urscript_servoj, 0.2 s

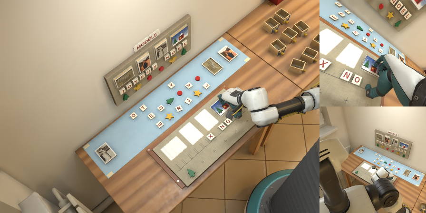R joints -12 23 119 -9 -94 71, 329 -395 32, -2 6 -100, 43 -90 -6, 40, tips 15 9 116, 14 84 116, 6 44 74, -10 40 66, -21 39 59. Torso joints 371. Base. Camera 623 213 1298, -2 -48 -88, -98 19 -8
servoj([-0.2084, 0.4071, 2.0804, -0.1574, -1.6338, 1.2427])
rq_move(149)
set_thumb([0.015, 0.009, 0.116])
set_index([0.014, 0.084, 0.116])
set_middle([0.006, 0.044, 0.074])
set_ring([-0.010, 0.040, 0.066])
set_little([-0.021, 0.039, 0.059])
set_torso([0.371])
set_base([0.000, 0.000, 0.0000])

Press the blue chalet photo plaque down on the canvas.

servoj([-0.2084, 0.4127, 2.0846, -0.1388, -1.6463, 1.2443])
rq_move(147)
set_thumb([0.015, 0.009, 0.117])
set_index([0.015, 0.085, 0.118])
set_little([-0.022, 0.039, 0.059])
set_base([0.000, 0.000, -0.0001])
